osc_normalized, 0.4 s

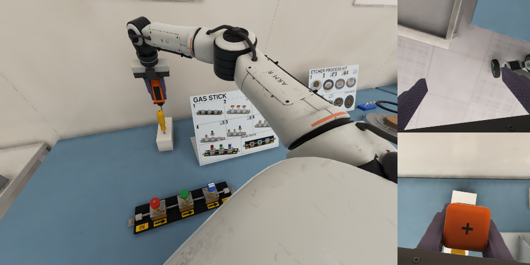R 688 -296 1083, 25 -16 -95, -54 -84 0, 42. L 329 501 1209, 0 0 -100, 0 -100 0, 128. Base. Head -41 41. Camera 133 -55 1366, 56 -50 -66, -66 -75 0

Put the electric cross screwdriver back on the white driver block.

[-0.001, -0.009, -0.160, 0.000, 0.000, 0.000, 0.50, 0.000, 0.000, 0.000, 0.000, 0.000, 0.000, -1.00, 0.000, 0.000, 0.000, 0.000, 0.000]
